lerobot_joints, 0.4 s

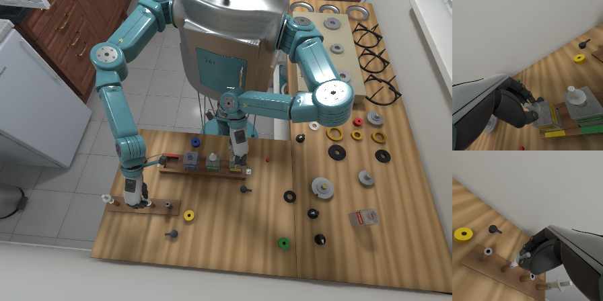R joints 96 13 -107 58 69 -48 51, 679 -89 123, 0 0 -100, 99 12 0, 0, tips 15 38 124, 24 57 125, 6 50 125. L joints 107 32 -115 129 56 -97 137, 428 167 144, 4 0 -100, -80 -60 -4, 17, tips 15 -31 124, 25 -62 126, 7 -63 125. Torso joints 320. Base. Camera 750 233 893, -40 -14 -90, -33 94 1
{"right_j1.pos": 95.6, "right_j2.pos": 13.0, "right_j3.pos": -106.8, "right_j4.pos": 57.5, "right_j5.pos": 69.2, "right_j6.pos": -47.8, "right_j7.pos": 51.4, "right_grip.pos": 0, "right_thumb_x.pos": 15.5, "right_thumb_y.pos": 38.1, "right_thumb_z.pos": 123.7, "right_index_x.pos": 23.6, "right_index_y.pos": 57.1, "right_index_z.pos": 125.4, "right_middle_x.pos": 6.4, "right_middle_y.pos": 49.8, "right_middle_z.pos": 125.4, "left_j1.pos": 106.5, "left_j2.pos": 31.8, "left_j3.pos": -114.5, "left_j4.pos": 129.5, "left_j5.pos": 56.0, "left_j6.pos": -97.4, "left_j7.pos": 137.4, "left_grip.pos": 18, "left_thumb_x.pos": 15.1, "left_thumb_y.pos": -30.6, "left_thumb_z.pos": 124.2, "left_index_x.pos": 25.0, "left_index_y.pos": -62.4, "left_index_z.pos": 125.6, "left_middle_x.pos": 6.7, "left_middle_y.pos": -63.0, "left_middle_z.pos": 125.4, "t1.pos": 319.9, "forward.pos": 0.0, "left.pos": 0.0, "turn_left.pos": 0.0}

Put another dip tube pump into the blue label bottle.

{"right_j1.pos": 96.3, "right_j2.pos": 13.3, "right_j3.pos": -106.4, "right_j4.pos": 58.1, "right_j5.pos": 69.6, "right_j6.pos": -48.6, "right_j7.pos": 51.2, "right_grip.pos": 0, "right_thumb_x.pos": 15.9, "right_thumb_y.pos": 41.9, "right_thumb_z.pos": 122.5, "right_index_x.pos": 23.2, "right_index_y.pos": 53.9, "right_index_z.pos": 124.3, "right_middle_x.pos": 6.5, "right_middle_y.pos": 49.5, "right_middle_z.pos": 125.1, "left_j1.pos": 107.4, "left_j2.pos": 32.2, "left_j3.pos": -113.6, "left_j4.pos": 129.9, "left_j5.pos": 57.2, "left_j6.pos": -97.9, "left_j7.pos": 136.8, "left_grip.pos": 28, "left_thumb_x.pos": 15.2, "left_thumb_y.pos": -26.5, "left_thumb_z.pos": 124.2, "left_index_x.pos": 23.6, "left_index_y.pos": -67.4, "left_index_z.pos": 125.5, "left_middle_x.pos": 6.7, "left_middle_y.pos": -67.5, "left_middle_z.pos": 125.3, "t1.pos": 320.0, "forward.pos": 0.0, "left.pos": 0.0, "turn_left.pos": 0.0}
